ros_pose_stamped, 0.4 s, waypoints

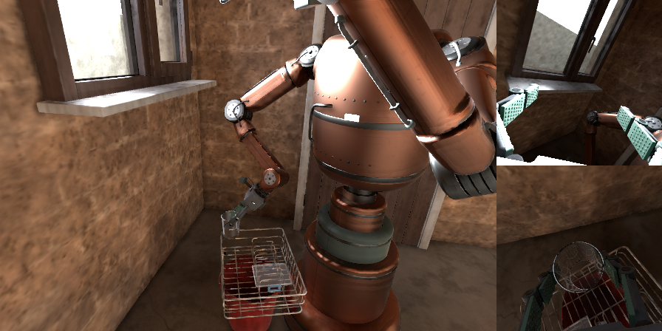R 427 -281 551, 48 -42 -77, -66 -75 0, 78. L 545 33 1298, 1 -100 -8, -99 -2 15, 138. Camera 885 554 1182, -50 -78 -38, -85 53 2
right_pose: {position: {x: 0.4274, y: -0.2812, z: 0.5510}, orientation: {x: 0.880, y: -0.335, z: 0.316, w: 0.118}}
right_gripper: {position: 0.0778}
left_pose: {position: {x: 0.5448, y: 0.0335, z: 1.2982}, orientation: {x: 0.558, y: -0.478, z: 0.444, w: 0.513}}
left_gripper: {position: 0.1380}

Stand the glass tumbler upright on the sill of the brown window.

right_pose: {position: {x: 0.5099, y: -0.3062, z: 0.6929}, orientation: {x: 0.886, y: -0.314, z: 0.320, w: 0.114}}
right_gripper: {position: 0.0698}
left_pose: {position: {x: 0.5446, y: 0.0336, z: 1.2982}, orientation: {x: 0.558, y: -0.478, z: 0.444, w: 0.512}}
